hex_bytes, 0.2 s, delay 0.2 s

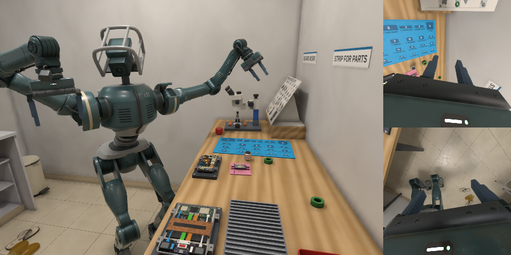R -419 153 673, 0 100 0, -80 0 -61, 110. L 378 97 1231, 53 80 -28, 70 -60 -39, 42. Base. Camera 484, -1 29 96, 100 5 0

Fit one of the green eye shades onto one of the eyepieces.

8008008008008008000008008008008008008009D17E3808809
